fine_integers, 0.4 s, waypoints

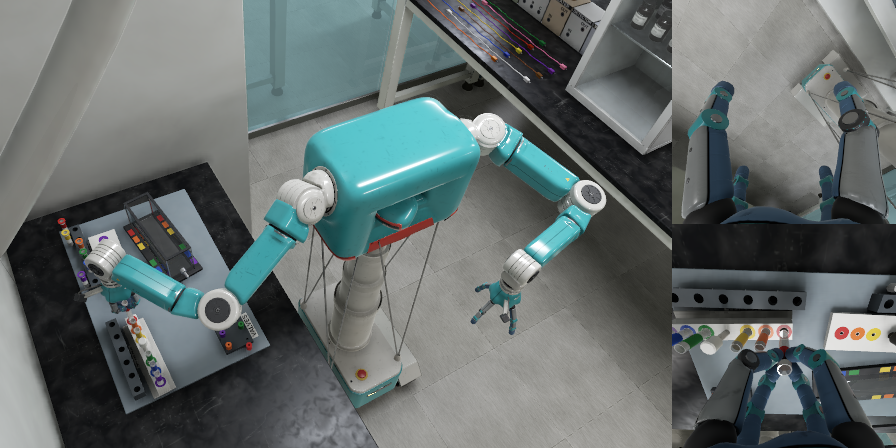R -75 -730 139, 0 1 -100, -73 68 1, 8, tips 0 -10 123, 11 0 123, 0 11 124, -11 0 123. L 394 144 152, 0 0 -100, 0 -100 0, 126, tips 0 73 123, 73 0 123, 0 -73 123, -73 0 123. Base. Camera 780 -725 1483, -50 37 -79, 49 86 9
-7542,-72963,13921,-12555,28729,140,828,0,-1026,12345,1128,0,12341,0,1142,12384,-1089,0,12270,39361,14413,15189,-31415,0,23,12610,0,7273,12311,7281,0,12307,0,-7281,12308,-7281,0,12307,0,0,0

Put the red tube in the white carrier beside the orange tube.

-7498,-72965,11266,-12553,28729,145,0,0,90,11738,-382,0,11529,-100,-658,11384,11,100,11670,39378,14413,15187,-31413,-3,9,12610,0,7274,12311,7282,0,12307,0,-7282,12307,-7282,0,12307,-1,-1,-1
